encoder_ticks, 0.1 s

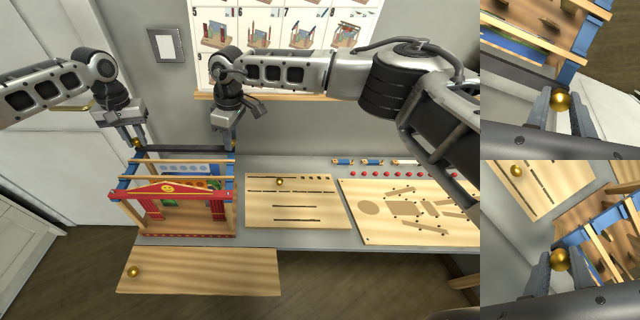R joints 91 11 -97 69 -86 84 -4, 518 -32 243, 0 0 -100, -88 48 0, 26. L joints 84 36 -84 69 84 -90 -143, 554 236 242, 0 0 -100, -5 100 0, 26. Torso joints 484. Base. Head -7 47. Camera 119 -10 597, 68 -8 -73, -12 -99 0
3086,2178,941,2831,1067,3002,2002,26,3000,2452,1090,2837,3009,1023,417,26,484,0,0,2048,1969,2583

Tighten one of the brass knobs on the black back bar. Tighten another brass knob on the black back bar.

3086,2178,940,2833,1066,3001,2004,20,3001,2452,1090,2837,3010,1022,417,20,484,0,0,2048,1969,2583
